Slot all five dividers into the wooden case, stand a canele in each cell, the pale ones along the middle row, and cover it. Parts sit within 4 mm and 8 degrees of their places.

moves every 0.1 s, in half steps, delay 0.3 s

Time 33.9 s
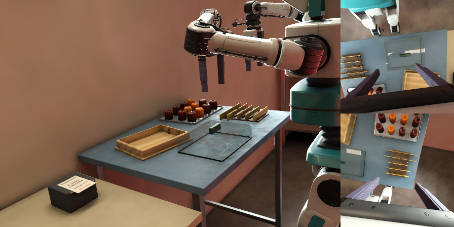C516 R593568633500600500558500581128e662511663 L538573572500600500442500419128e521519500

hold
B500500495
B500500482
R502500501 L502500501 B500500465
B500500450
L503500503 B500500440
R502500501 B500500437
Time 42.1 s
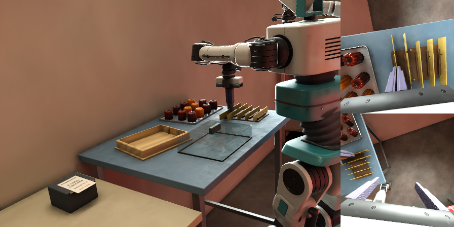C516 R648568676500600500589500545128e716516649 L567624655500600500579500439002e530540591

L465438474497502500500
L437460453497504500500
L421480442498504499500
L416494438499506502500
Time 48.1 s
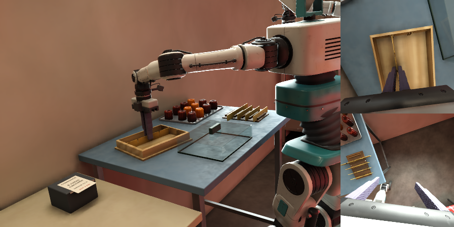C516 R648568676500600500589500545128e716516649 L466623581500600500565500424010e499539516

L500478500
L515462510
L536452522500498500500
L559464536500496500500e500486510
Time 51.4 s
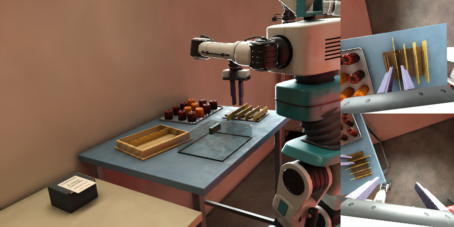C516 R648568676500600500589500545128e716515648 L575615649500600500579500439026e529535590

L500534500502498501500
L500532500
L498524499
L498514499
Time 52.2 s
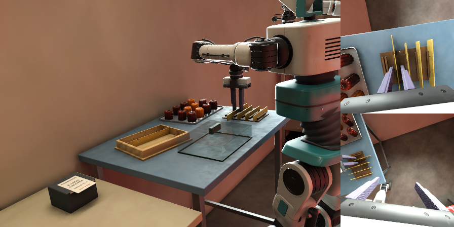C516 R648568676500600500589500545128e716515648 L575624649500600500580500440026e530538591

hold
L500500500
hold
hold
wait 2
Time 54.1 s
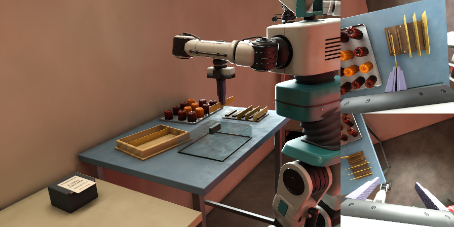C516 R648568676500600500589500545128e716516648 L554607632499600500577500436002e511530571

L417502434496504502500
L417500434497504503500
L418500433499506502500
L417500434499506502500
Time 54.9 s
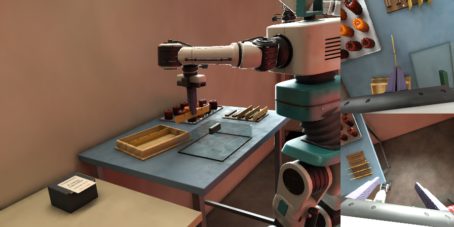C516 R648568676500600500589500545128e716515648 L514607600498600499571501429002e498533531

L417500434497504503500
L417500434499504502500
L417500437499504502500
L426508442499504502500
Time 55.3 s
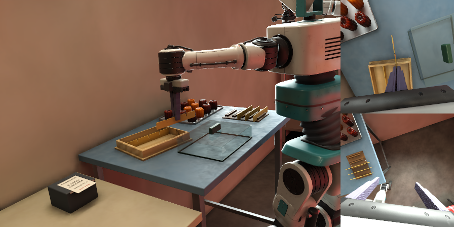C516 R648568676500600500589500545128e716515648 L495607586497600498568500427002e499536514

L439518452499504502500
L463524472
L488524490499502502500
L498516499
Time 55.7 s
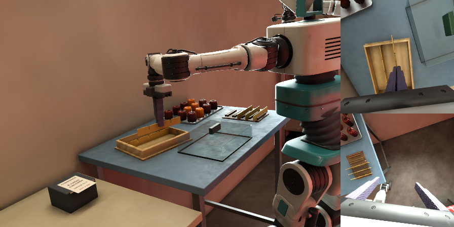C516 R648568676500600500589500545128e716515648 L478609572497600497566500425002e502538503

hold
hold
hold
hold
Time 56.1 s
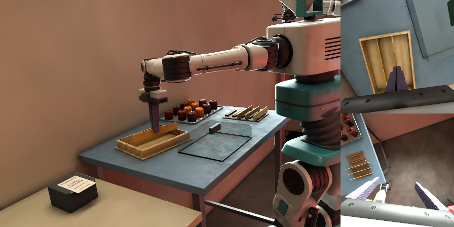C516 R648568676500600500589500545128e716515648 L475613570497600497565500424002e502539501

L502502501
L502506501
L502510501
L502512501
L502510501
L503506503
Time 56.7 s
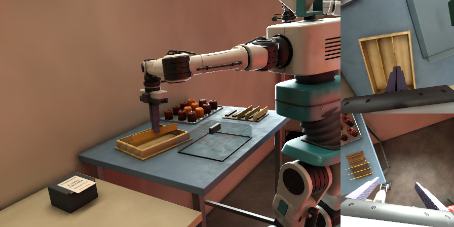C516 R648568676500600500589500545128e716515648 L475613570496600497565500424002e502539501

L503506503501498498500
L502508501503498497500
L500510500504500495500
L498512499
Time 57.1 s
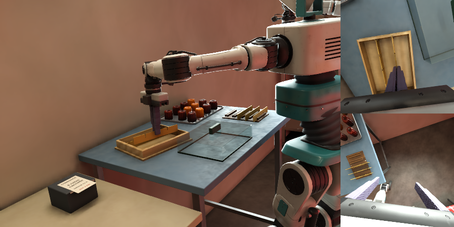C516 R648568676500600500589500545128e716515648 L475616570496600497565500424002e502539502

L498512499503500500500
L500510500503500500500
L500510500501500498500
L498512499
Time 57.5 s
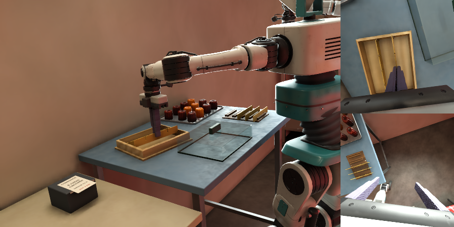C516 R648568676500600500589500545128e716515648 L475618570499600499565500424002e502539501

L500512500
L500510500
L500510500
L500512500
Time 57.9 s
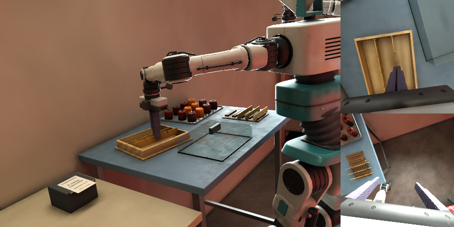C516 R648568676500600500589500545128e716515648 L475621570500600500565500424002e502540501

L500512500
hold
L500502500
L500502500500500500500
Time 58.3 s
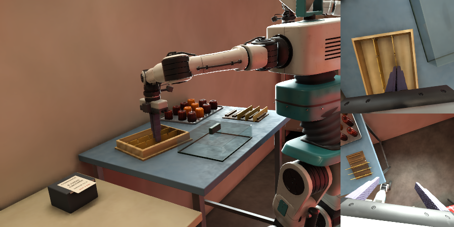C516 R648568676500600500589500545128e716515648 L475623570500600500565500424002e502540501

hold
L500502500500500500518
hold
hold
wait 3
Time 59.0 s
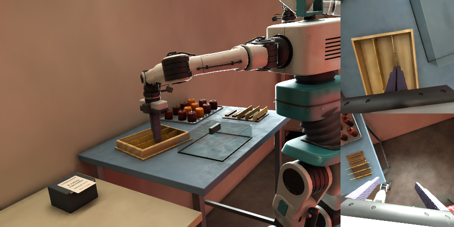C516 R648568676500600500589500545128e716515648 L475623570500600500565500424002e502540501

L500498500500500500506
L500488500
L500476500
L508456506
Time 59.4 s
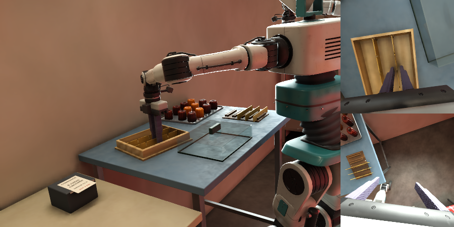C516 R648568676500600500589500545128e716515648 L475624570500600500565500424026e502540502

L518436512
L543448530500498500500
L570474547500496500500
L585492557498494499500
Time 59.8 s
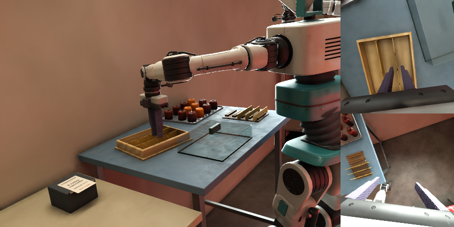C516 R648568676500600500589500545128e716515648 L477616571500600500565500424026e502539501

L587500558498494499500
L587502558500496500500
L587500558500496500500e490488559
L587500558501494498500
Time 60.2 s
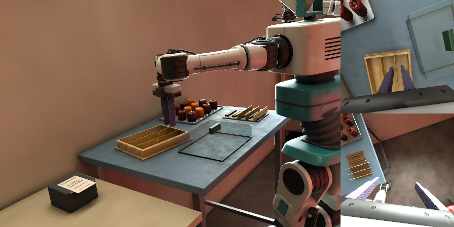C516 R648568676500600500589500545128e716515648 L492611581500600500568500427026e501538505

L585500560501494498500
L588500560501496498500
L588500560501496498500
L587500558501496498500
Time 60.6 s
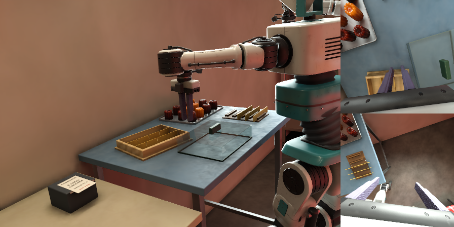C516 R648568676500600500589500545128e716515648 L509611593499600500570500429026e498537519

L587500558500494500500e513488591
L585500560500494500500
L585498560501496498500
L587500558501496498500
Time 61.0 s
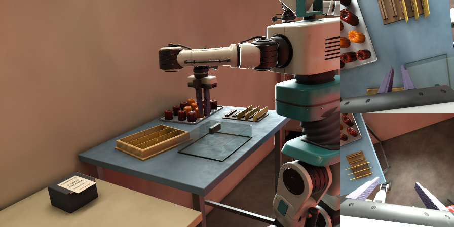C516 R648568676500600500589500545128e716515648 L529611606500600500572500431026e498536538

L587500558501496498500
L587500558501496498500
L587500558501494498500
L587500558501494498500
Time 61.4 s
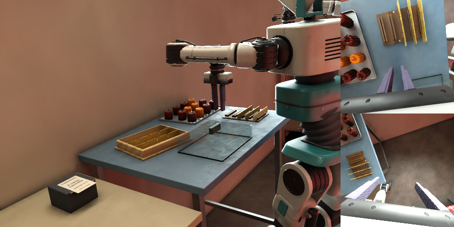C516 R648568676500600500589500545128e716516648 L551611621499600500575500434026e504535559

L585500560500496500500
L579504555502496501500e568500569
L570508547503496500500e559500551
L544516531
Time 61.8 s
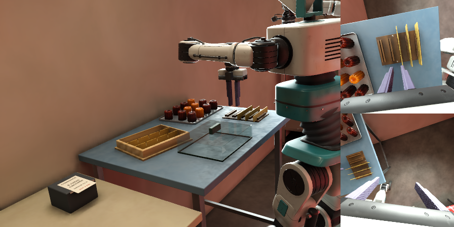C516 R648568676500600500589500545128e716516648 L568611632500600499578500437026e516535578

L519522515
L505514504
hold
hold
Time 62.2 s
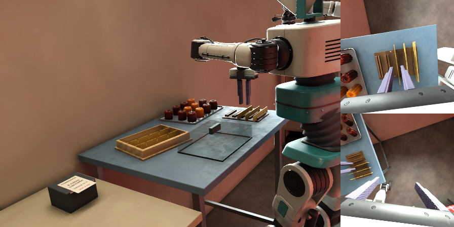C516 R648568676500600500589500545128e716517648 L583613642499600499579500439026e529536590

hold
hold
L500510500
L500522500
L500530500
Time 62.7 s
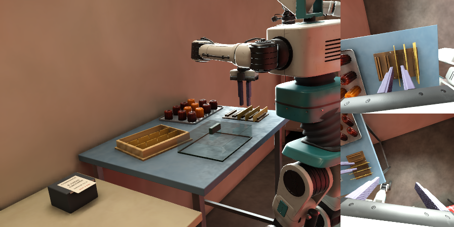C516 R648568676500600500589500545128e716516648 L583615643500600500579500439026e530537591

L498534499
L498532499
L500524500
L500514500
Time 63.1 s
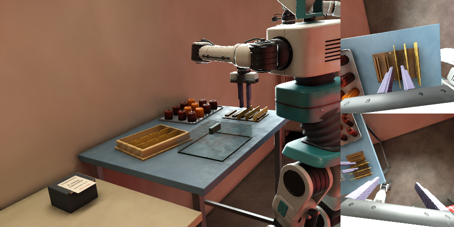C516 R648568676500600500589500545128e716516648 L583619643500600500579500439026e530539591

hold
hold
L500498500500500500474
hold
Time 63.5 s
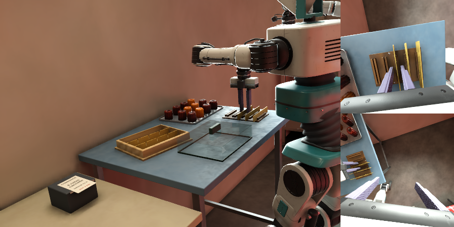C516 R648568676500600500589500545128e716516648 L583624643500600500579500439026e530542591

hold
hold
hold
hold
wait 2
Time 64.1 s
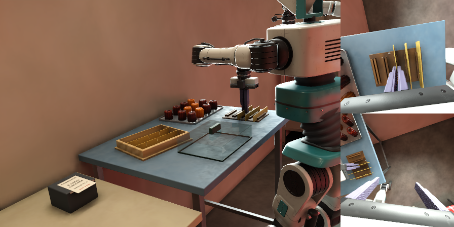C516 R648568676500600500589500545128e716516648 L583624643500600500579500439005e530542591

L500488500
L500474500
L498450499500498500500
L491430495500496500500
L465436479500490500500
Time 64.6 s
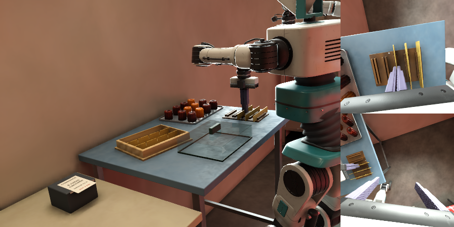C516 R648568676500600500589500545128e716516648 L583623643500600500579500439001e530542591

L438456462498480499500
L420478449498474499500
L415494446497474500500
L414500444497474500500
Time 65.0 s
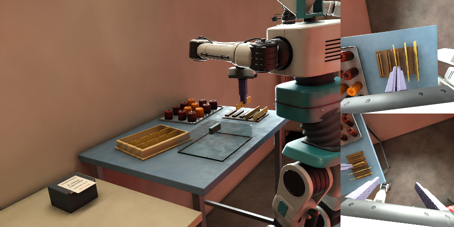C516 R648568676500600500589500545128e716516648 L580610641500600501582500443001e526535588

L412500446497472500500
L412502446497472500500e452496419
L414502444497472500500e458498416
L414500444497472500500e465500417
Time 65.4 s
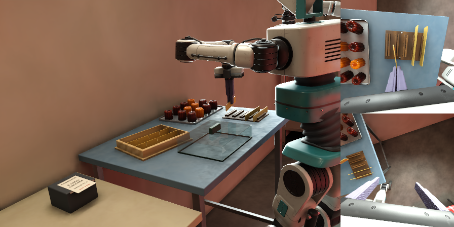C516 R648568676500600500589500545128e716516648 L561607629501600500592499460001e512534572

L412500446497472500500
L414500447497474500500
L415500446497474500500
L414500444497472500500
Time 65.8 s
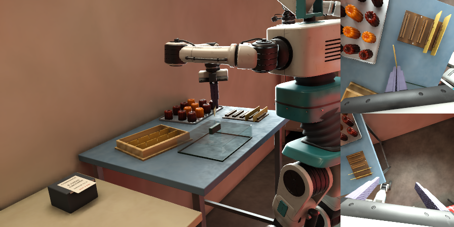C516 R648568676500600500589500545128e716516648 L541608617501600499598498481001e502534553

L412500446497472500500
L412500446497472500500
L414500444499472502500
L414500444499474502500
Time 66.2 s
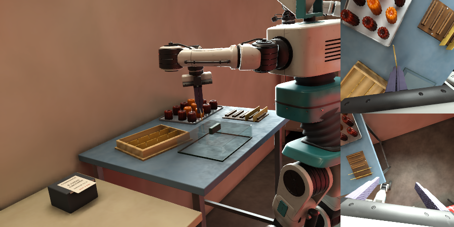C516 R648568676500600500589500545128e716516648 L522608605502600498600498503001e498535534

L414500447497474500500
L414500447497472500500
L414500444496472502500
L414500444497472503500
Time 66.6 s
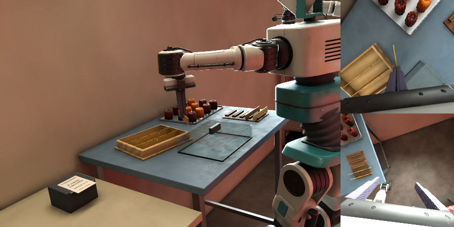C516 R648568676500600500589500545128e716516648 L505607594503600498598498521001e498538519

L414500447499472502500
L412500446497474500500
L415502446497474500500
L424508453497476503500
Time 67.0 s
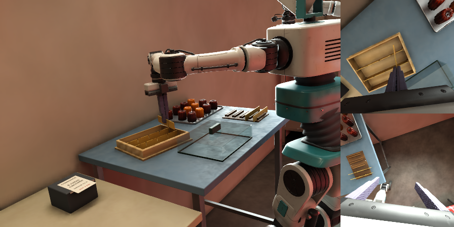C516 R648568676500600500589500545128e716516648 L486608582504600496591498542001e500539510

L438518462497480503500
L465524479499488502500
L488524493
L497514500
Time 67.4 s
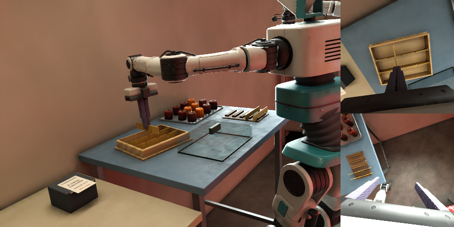C516 R648568676500600500589500545128e716516648 L465608568505600495579499561001e500540507

hold
hold
hold
hold
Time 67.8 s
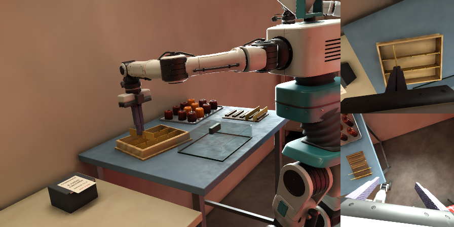C516 R648568676500600500589500545128e716516648 L460613566504600495576500565001e500540508

L500504500
L502508501
L502510501
L500510503
L497510503
